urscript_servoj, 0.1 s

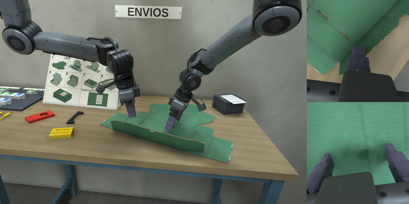R joints 48 28 -97 74 -42 -16 37, 403 -105 32, 1 26 -97, 100 -3 0, 94. L joints 15 24 -69 105 -47 -74 57, 263 18 106, 22 -7 -97, -85 -50 -16, 0. Torso joints 719. Base. Camera -318 -326 435, 84 37 -38, 42 -91 3
servoj([0.8424, 0.4862, -1.6916, 1.2975, -0.7339, -0.2755, 0.6470]) # right
rq_move(0) # right
servoj([0.2584, 0.4238, -1.2083, 1.8315, -0.8126, -1.2911, 0.9939]) # left
rq_move(255) # left
set_torso([0.719])
set_base([0.000, 0.000, 0.0000])

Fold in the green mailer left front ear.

servoj([0.3461, 0.4914, -1.2832, 1.8568, -0.8799, -1.1706, 0.8541]) # left
set_base([0.000, 0.000, -0.0001])
